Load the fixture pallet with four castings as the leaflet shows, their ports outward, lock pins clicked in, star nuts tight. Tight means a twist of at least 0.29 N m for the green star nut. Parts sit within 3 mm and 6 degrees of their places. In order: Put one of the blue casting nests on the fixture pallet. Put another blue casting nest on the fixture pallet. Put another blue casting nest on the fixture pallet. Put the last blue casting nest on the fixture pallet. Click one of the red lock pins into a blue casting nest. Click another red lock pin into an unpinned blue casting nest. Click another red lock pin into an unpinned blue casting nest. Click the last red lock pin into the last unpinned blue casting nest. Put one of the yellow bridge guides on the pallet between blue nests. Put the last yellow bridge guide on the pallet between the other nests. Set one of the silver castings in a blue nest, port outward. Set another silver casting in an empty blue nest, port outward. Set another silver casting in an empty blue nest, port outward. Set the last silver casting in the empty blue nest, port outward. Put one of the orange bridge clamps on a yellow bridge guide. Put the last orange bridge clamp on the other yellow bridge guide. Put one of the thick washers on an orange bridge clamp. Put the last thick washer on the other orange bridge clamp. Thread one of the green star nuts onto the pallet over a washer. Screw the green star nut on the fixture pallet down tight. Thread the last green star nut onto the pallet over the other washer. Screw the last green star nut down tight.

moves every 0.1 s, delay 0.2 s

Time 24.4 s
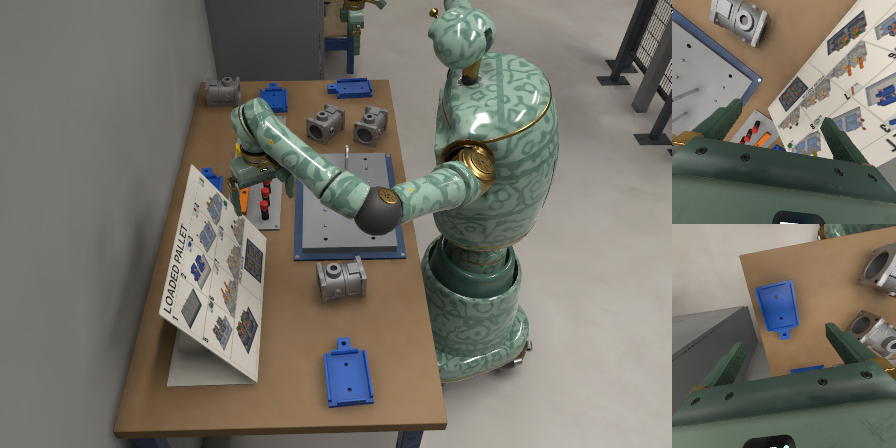C546 R512729677501600500511500401110e584677678 L457714470500600500412500453110e516685436

R497540505
R496551505500501501500
R496543505
R498527503
R499513501
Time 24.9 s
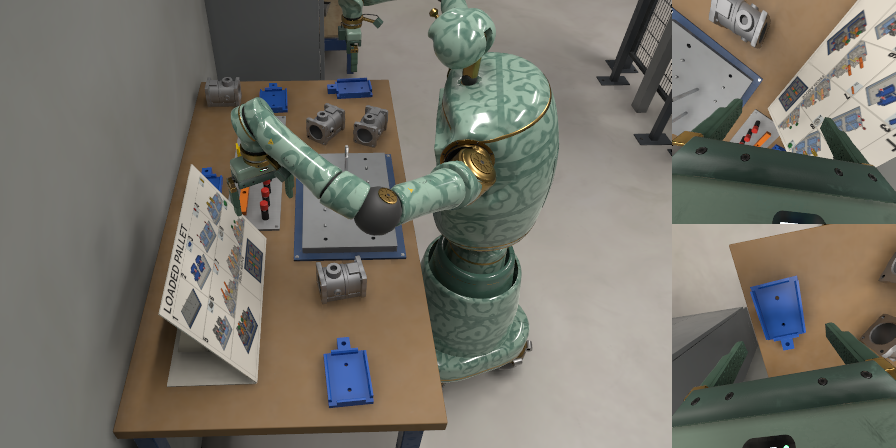C546 R510748679501600500510500401110e582683680 L457714471500600500412500453110e516685436

R500506500
hold
hold
hold
hold
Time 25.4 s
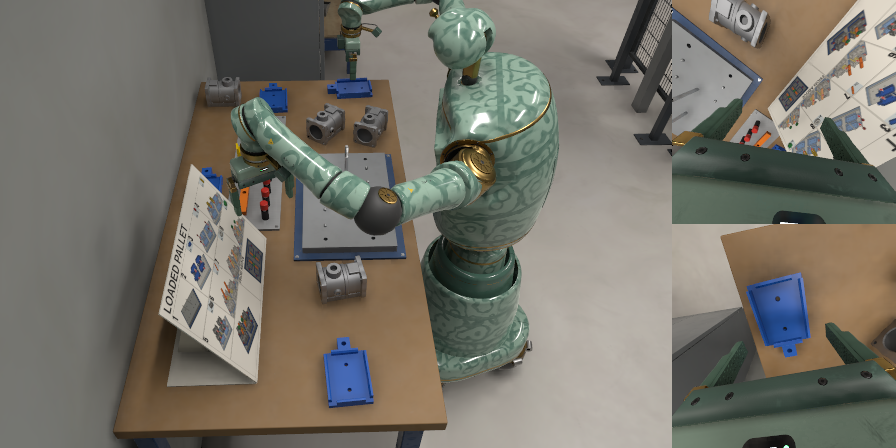C546 R509754680500600500510500401110e581686681 L457714471500600500412500453110e516685436

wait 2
R500499499
hold
R500500500
hold
R500499500500498500500
R500499500500492500500
R501499500500483500500
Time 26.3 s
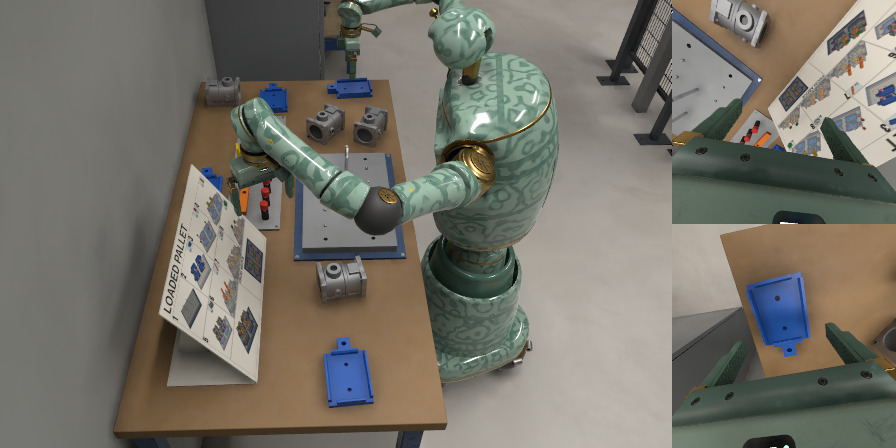C546 R509754679500600500511500401110e580686681 L457714471500600500412500453110e516685436

R501499500500473500500
R501500500500467500500e500500500
R500500500500464500500
R500499500500463500500
R501499500500463500500
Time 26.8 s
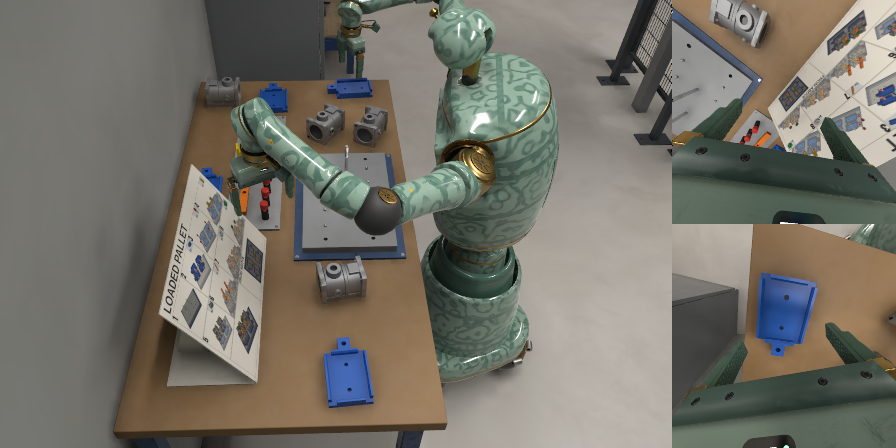C546 R509754679500600500553500415110e580685680 L457714471500600500412500453110e516685436

R501499500500463500500e500500500
R501499500500463500500
R501500500500463500500
R500500500500463500500
R500499500500463500500
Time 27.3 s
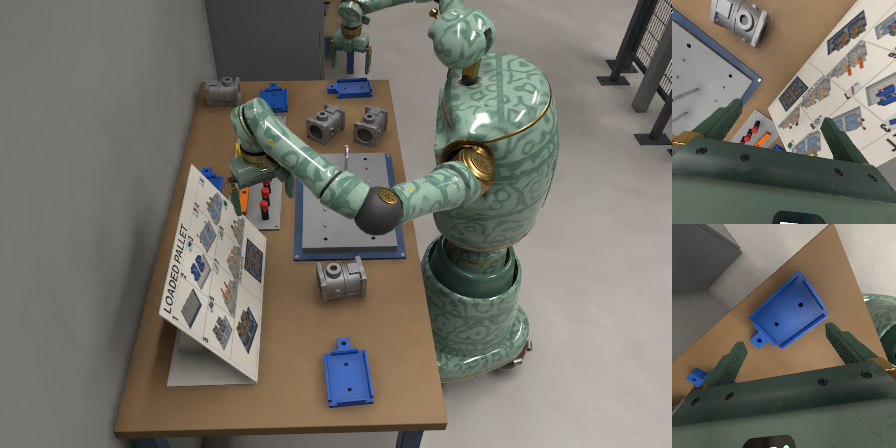C546 R509753680500600500595500470110e580685680 L457714471500600500412500453110e516685436

R500499501500463500500e500500500
R501499501500463500500
R501499500500463500500
R500499500500462500500
R501499500500463500500
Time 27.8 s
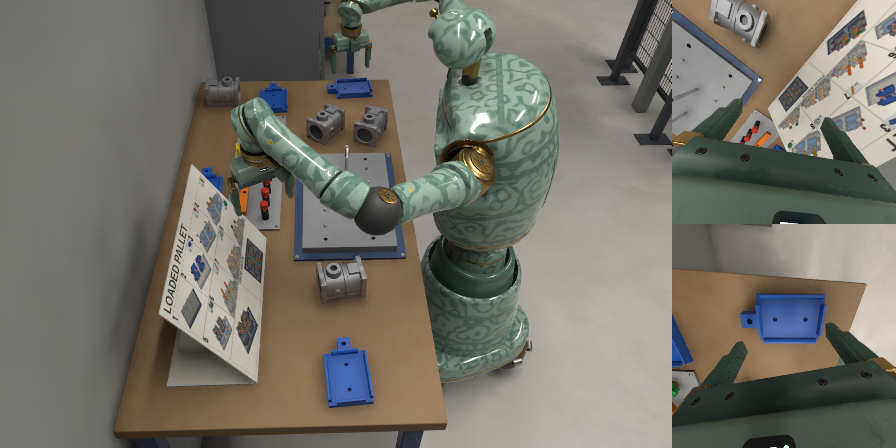C546 R509753680500600500589500546110e580683680 L457714471500600500412500453110e516685436

R501499500500463500500e499500500
R500500500500463500500
R500500500499463500500
R501499500499463500500
R501499500500464500500
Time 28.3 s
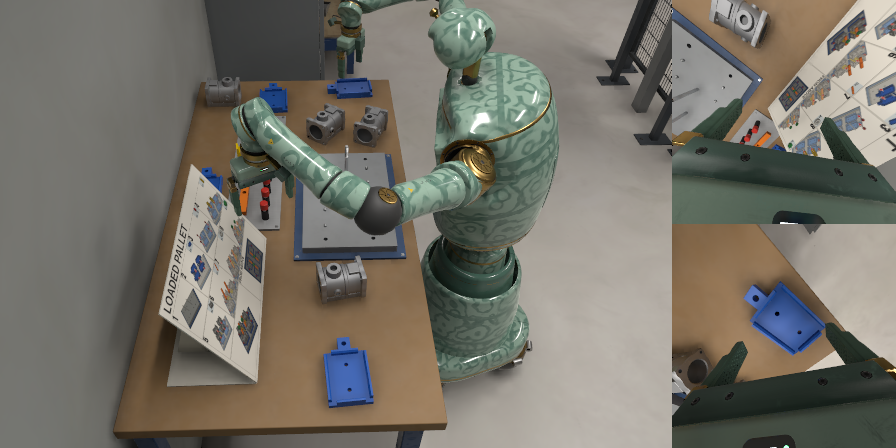C546 R509753680500600500538500593110e580682679 L457714471500600500412500453110e516685436

R501499500500471500500e500500500
R500499500500480500500
R500500500500489500500
R500500500500495500500
hold
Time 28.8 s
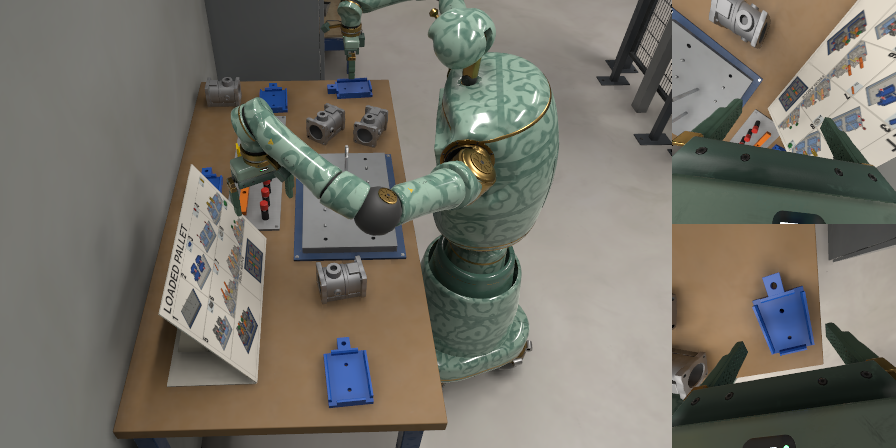C546 R509753680500600500493500600110e580682679 L457714471500600500412500453110e516685436

R501499500
hold
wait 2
B499501492
B498503477
B498506461
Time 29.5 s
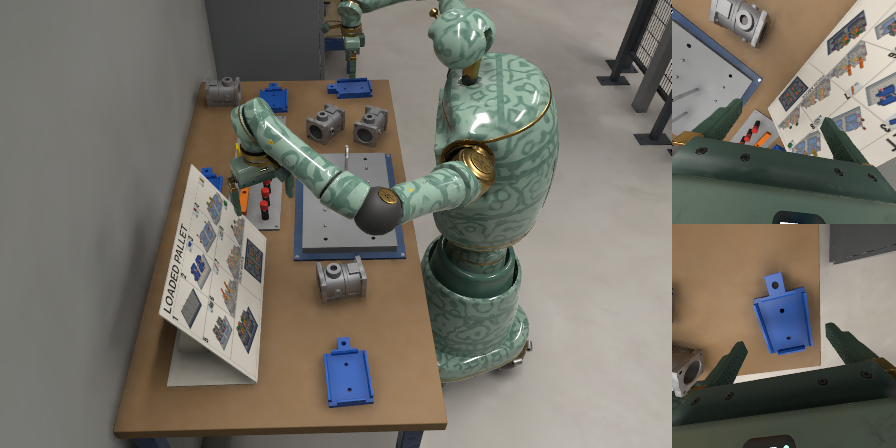C546 R509753680500600500491500600110e581682679 L457714471500600500412500453110e515685437

B497508448
B496510438
B496510433
B496510431
B496510435
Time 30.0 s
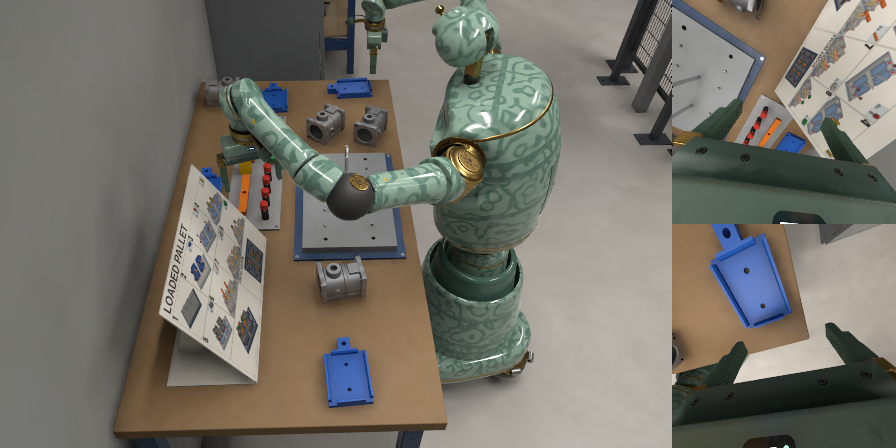C546 R536753691500600500509500600110e609682677 L447714495500600500405500470110e496685453

B496509442
B497507453
B498505469
B499502485
hold
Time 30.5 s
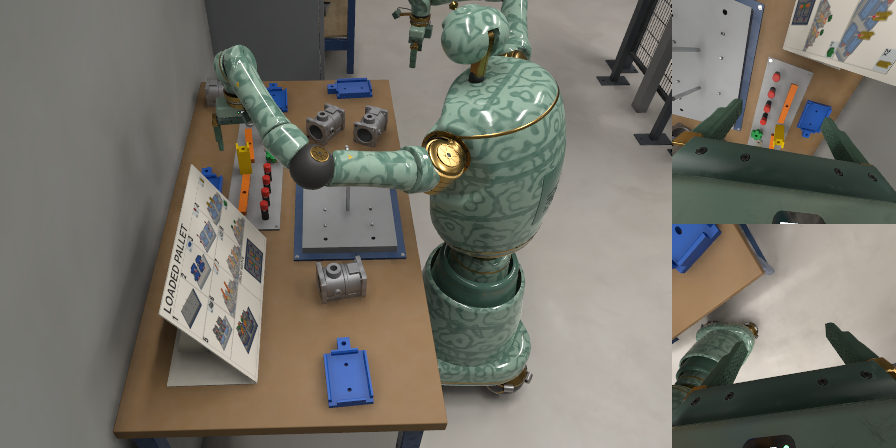C546 R569753698500600500529500596110e634682670 L442714523500600500401500489110e483685469

hold
R501489498500505500500
R502476495500512500500
R504460492500521500500
R505450490500527500500
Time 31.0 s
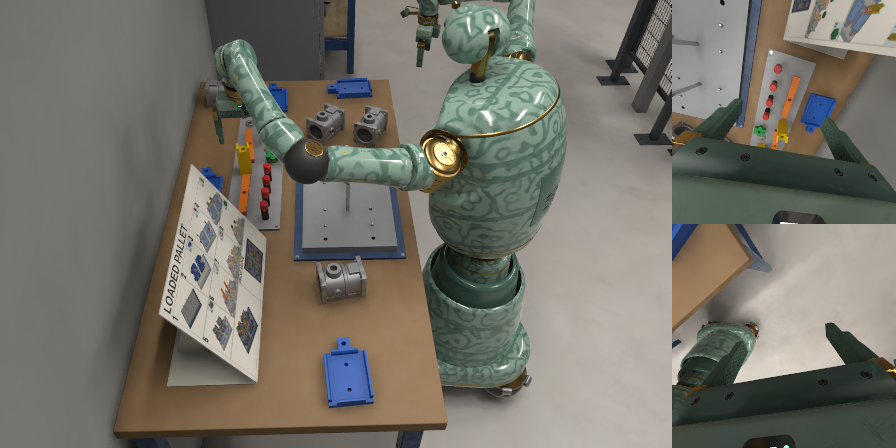C546 R573752698500600500534500594110e638681669 L442714527500600500400500492110e482685472

R504456491500523500500
R503470494500515499500
R501485497500508499500
hold
R501499500
